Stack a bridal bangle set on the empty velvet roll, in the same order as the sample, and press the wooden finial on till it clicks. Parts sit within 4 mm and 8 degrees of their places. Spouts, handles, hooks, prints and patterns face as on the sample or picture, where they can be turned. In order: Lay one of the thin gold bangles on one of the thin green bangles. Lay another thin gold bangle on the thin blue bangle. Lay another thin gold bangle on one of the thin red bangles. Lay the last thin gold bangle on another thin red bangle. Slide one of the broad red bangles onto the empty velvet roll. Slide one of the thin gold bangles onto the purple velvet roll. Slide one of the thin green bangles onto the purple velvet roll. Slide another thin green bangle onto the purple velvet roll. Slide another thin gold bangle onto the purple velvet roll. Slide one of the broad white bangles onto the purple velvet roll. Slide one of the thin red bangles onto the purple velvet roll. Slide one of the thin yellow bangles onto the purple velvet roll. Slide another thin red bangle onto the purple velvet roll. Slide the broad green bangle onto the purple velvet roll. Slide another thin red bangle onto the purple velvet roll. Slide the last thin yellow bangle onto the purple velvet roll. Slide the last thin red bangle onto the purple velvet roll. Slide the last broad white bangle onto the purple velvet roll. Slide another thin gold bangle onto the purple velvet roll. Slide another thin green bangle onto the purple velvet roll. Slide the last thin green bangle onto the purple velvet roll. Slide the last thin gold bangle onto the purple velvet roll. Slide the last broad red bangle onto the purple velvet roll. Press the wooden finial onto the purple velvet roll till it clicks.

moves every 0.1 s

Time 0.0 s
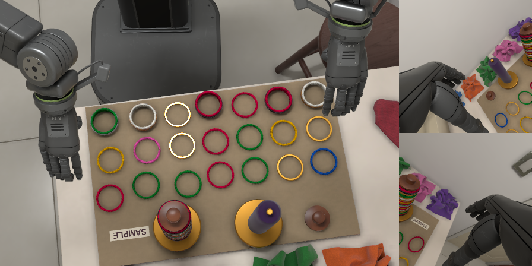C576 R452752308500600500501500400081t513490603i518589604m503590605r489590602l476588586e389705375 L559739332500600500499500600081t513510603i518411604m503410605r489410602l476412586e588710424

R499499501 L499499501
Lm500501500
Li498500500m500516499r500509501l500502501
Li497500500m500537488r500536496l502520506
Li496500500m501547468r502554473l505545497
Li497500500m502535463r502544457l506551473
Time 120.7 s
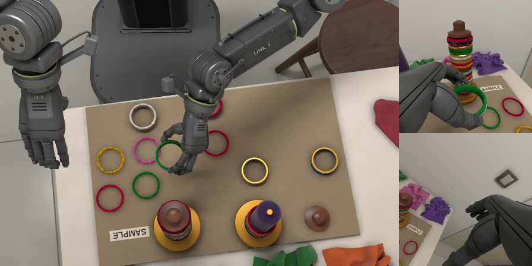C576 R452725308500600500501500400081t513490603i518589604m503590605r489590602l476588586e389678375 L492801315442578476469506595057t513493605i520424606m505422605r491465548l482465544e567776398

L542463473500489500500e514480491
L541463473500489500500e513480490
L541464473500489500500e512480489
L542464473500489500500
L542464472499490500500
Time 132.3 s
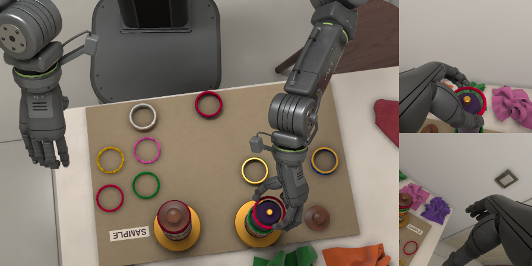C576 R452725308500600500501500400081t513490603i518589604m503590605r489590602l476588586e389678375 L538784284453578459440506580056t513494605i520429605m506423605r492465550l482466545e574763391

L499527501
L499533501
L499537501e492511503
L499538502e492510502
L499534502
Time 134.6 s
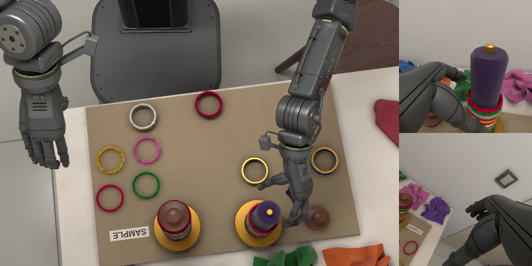C576 R452725308500600500501500400081t513490603i518589604m503590605r489590602l476588586e389678375 L546804291453578458440507580081t512508604i520413605m505412605r492466555l482466547e575768399

L507495535500503501500l500500501
L494495542500505500500l500500501
L476498545500506500500l500500501
L461502541500507500500l501501503e506502520
L449508532500509500500
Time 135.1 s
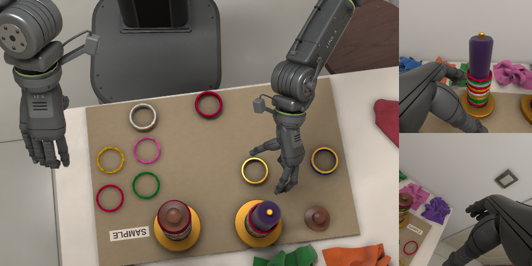C576 R452725308500600500501500400081t513490603i518589604m503590605r489590602l476588586e389678375 L538804309450578462446507584081t512508604i520413605m505412605r492466555l482467549e583767412

L442511523500510500500
L439515514500511500500
L438516509500511500500
L438518505500512500500
L438518503500512500500e471519481
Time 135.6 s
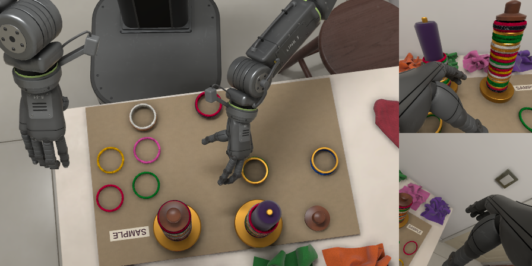C576 R452725308500600500501500400081t513490603i518589604m503590605r489590602l476588586e389678375 L511812314444578471462506592081t512508604i520413605m505412605r492466556l482467550e574776410

L438518502500513500500
L439519502500513500500
L439519503500513500500
L439519503500512501500
L440520505500511500500
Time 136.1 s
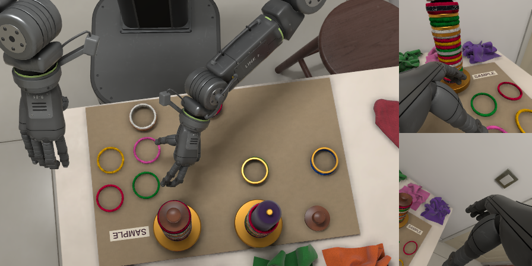C576 R452725308500600500501500400081t513490603i518589604m503590605r489590602l476588586e389678375 L483821316439578483480506598081t512508604i520413605m505412605r492466556l482467550e559784402

L440520507500511500500e463509483
L441521509500511500500
L443522510500510500500
L452523510500508500500
L463523509500505500500
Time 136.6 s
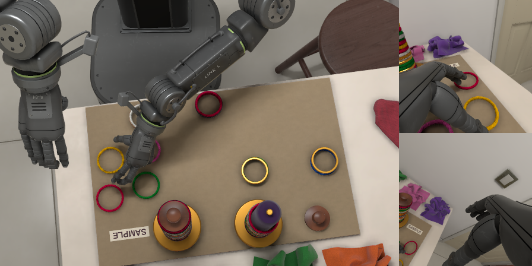C576 R452725308500600500501500400081t513490603i518589604m503590605r489590602l476588586e389677375 L458831319438578492496506600081t512508604i520413605m505412605r492466556l482467550e541788396

L479516507
hold
L499501502
hold
hold
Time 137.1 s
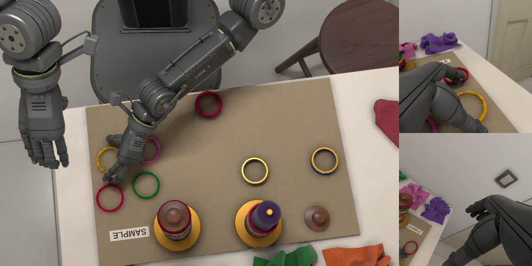C576 R452725308500600500501500400081t513490603i518589604m503590605r489590602l476588586e389677375 L454834321438578493497506600081t512508604i520413605m505412605r492466556l482467550e536789397

L500506500t500494501i500505501m500502500
L500511500t500489501i500510501m500508500
Lt500486501i500513501m500512500
L501502500t500489500i500511500m500512500
L501499500500500500500t499498500i500498500m500501500
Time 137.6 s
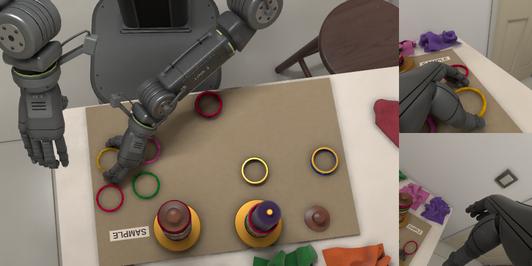C576 R452725308500600500501500400081t513490603i518589604m503590605r489590602l476588586e389677375 L454836320438578493497506600058t513496605i520427606m505423605r492466556l482467550e535790397

Lt499495500i499500500m500503500r500500499l500500499
Lt500495500i500501500m500503500r500500497l500500498
hold
Ll500500498
Lt500496500m500505500r500500498l500500498
L500498501i500501500r500500498
